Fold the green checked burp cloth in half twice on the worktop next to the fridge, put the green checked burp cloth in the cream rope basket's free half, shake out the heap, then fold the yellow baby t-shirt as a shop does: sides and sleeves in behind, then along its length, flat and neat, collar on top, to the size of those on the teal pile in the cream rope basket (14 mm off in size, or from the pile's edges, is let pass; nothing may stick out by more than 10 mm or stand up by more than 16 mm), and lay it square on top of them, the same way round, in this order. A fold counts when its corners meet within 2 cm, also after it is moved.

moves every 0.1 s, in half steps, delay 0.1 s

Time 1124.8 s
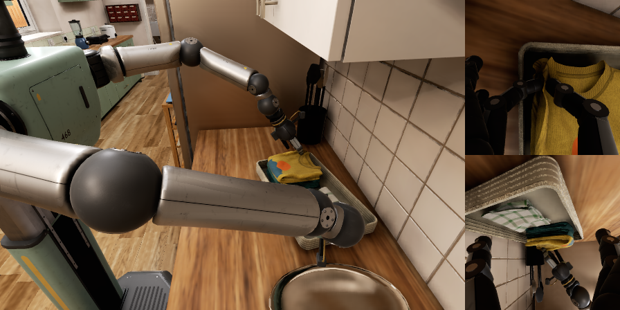C533 R549626362508571570401500512127t500425645i523602629m500574647r477603629e464544303 L561630457556583499519486403001t500512644i523423645m500493644r477422645e459542490

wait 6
L498498500
hold
L496500500
L496502502
L496502504
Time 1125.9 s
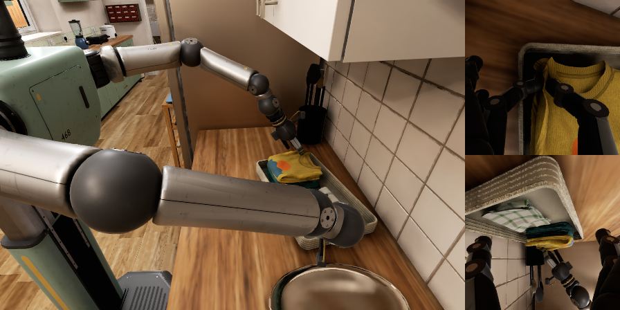C533 R549626362508571570401500512127t500425645i523602629m500574647r477603629e464544303 L561630457556583499519486403001t500512644i523423645m500493644r477422645e459542490

L496502504
hold
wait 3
Lt500492497i500498499m500509496r500499500
L498498502t500496499i500490495m500504499r500491495
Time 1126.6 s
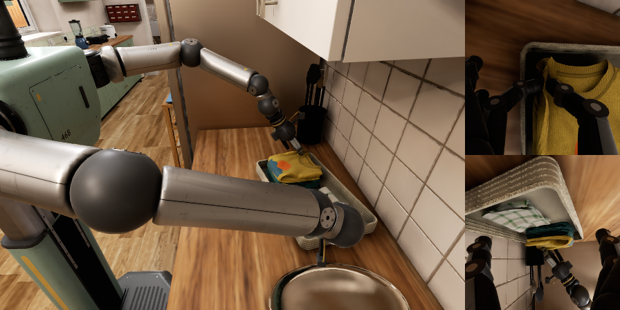C533 R549626362508571570401500512127t500425645i523602629m500574647r477603629e464544303 L561631458556583499519486403001t500512644i523423645m500493644r477422645e458542491

Lt500502501i500483490m500495502r500483491
L496500502t500505501i500480487m500491502r500478485
Lt500506501i500487491m500491502r500485489
L496498500i500491493r500494495
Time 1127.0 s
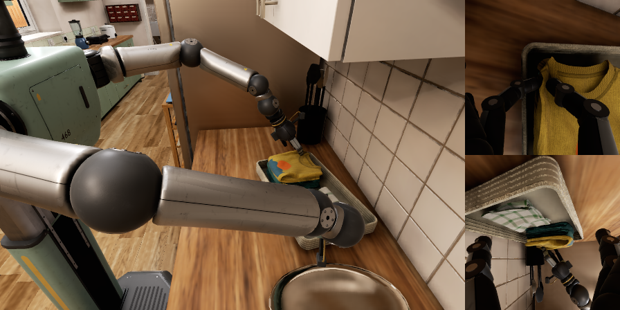C533 R549626362508571570401500512127t500425645i523602629m500574647r477603629e464544303 L561631458556583499519486403009t500514644i523406635m500488646r477403634e458543491

Li500495496m500498501r500493494
Lt500501500i500496497
Lt500502500m500499500r500496496
Li500498499r500499499
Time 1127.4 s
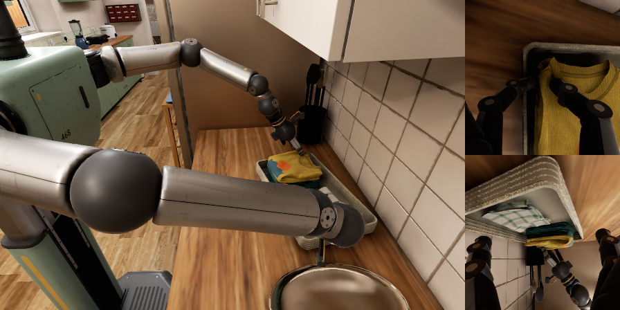C533 R549626362508571570401500512127t500425645i523602629m500574647r477603629e464544303 L561631458556583499519486403016t500518645i523399630m500484647r477397629e458543491

Lt500502500m500498500
L496498502t500502500m500498500
Lm500498500
hold
L498496500t500502500m500498500
